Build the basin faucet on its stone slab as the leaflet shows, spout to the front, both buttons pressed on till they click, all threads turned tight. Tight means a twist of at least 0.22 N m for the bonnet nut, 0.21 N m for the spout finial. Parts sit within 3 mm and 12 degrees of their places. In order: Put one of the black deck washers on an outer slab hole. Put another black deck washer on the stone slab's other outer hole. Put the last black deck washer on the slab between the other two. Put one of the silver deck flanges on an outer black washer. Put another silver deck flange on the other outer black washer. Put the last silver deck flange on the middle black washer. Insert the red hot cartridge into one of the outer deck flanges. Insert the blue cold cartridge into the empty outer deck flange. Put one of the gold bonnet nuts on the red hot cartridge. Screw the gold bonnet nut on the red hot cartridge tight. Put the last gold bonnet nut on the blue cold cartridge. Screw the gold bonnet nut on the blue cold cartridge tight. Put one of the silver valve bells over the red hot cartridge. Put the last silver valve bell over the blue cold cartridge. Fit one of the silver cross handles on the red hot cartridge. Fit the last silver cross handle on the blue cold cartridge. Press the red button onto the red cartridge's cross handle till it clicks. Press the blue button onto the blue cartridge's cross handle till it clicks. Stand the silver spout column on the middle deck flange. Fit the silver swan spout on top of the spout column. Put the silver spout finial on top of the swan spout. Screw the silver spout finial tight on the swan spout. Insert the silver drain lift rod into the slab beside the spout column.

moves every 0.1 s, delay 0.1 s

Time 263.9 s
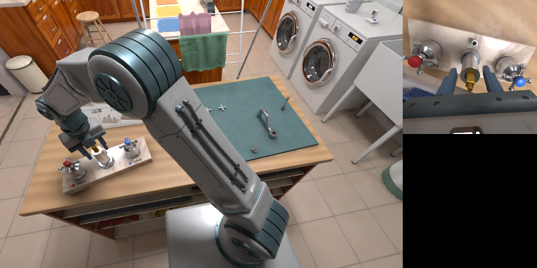C553 R411640335501600498573501568048e480538305

R510454502500505500500
R521463505500511500500
R531479506500517499500
R536494507500519499500
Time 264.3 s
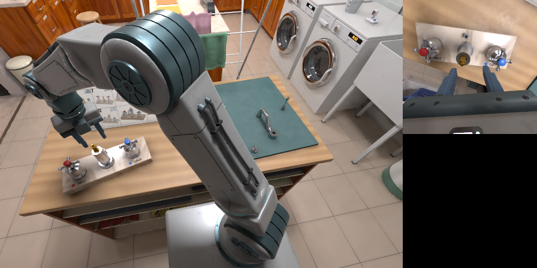C553 R419623336501600499583500556048e491529300

R537502508500519500508
R537506508500519500500
R537506508500520500500
R536506507500520500500
